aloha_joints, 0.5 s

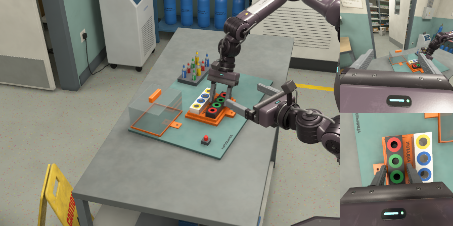R joints 103 57 -120 102 -47 12 -112, 516 -204 61, 15 38 -91, 93 -36 0, 50. L joints -8 37 50 143 -67 12 -103, 425 220 375, 73 -68 -7, -69 -73 -3, 110. Torso joints 740. Base. Camera 454 1279 1087, 14 -80 -59, -99 -13 -5
[-0.136, 0.644, 0.867, 2.499, -1.161, 0.206, -1.801, 1.00, 1.794, 0.994, -2.100, 1.776, -0.815, 0.217, -1.958, 0.45, 0.740, 0.000, 0.000, 0.000]

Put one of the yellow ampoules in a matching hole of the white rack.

[-0.133, 0.648, 0.866, 2.499, -1.161, 0.205, -1.796, 1.00, 1.907, 1.080, -2.096, 1.784, -0.899, 0.205, -1.798, 0.42, 0.739, 0.000, 0.000, 0.000]
